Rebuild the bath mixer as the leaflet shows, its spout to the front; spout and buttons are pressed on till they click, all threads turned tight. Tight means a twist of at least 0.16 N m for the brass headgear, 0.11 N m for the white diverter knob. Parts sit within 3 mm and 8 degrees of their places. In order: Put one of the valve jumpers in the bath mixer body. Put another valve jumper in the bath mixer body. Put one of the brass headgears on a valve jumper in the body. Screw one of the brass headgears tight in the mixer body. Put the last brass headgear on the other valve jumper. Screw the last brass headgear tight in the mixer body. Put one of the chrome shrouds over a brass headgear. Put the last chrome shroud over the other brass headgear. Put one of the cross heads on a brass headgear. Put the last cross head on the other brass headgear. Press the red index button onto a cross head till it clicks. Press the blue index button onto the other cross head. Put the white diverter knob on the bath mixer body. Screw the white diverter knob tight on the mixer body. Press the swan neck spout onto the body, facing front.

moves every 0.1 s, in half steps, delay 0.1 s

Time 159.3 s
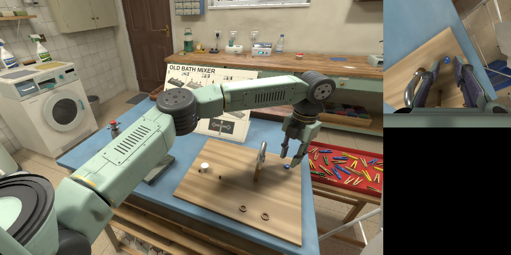C533 R582610365500600500553500415033e493556353

R500504500
hold
hold
R500506500
R499512502
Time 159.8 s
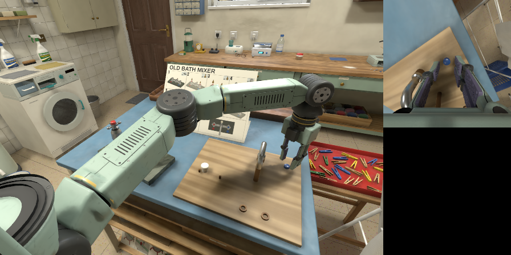C533 R582611365500600500553500415033e493556353

R499520502
R500524500
R500520500
R500514500
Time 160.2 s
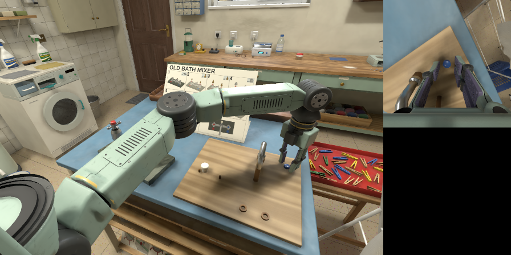C533 R582615365500600500553500415033e493558354

hold
hold
R499500502500500500467
hold
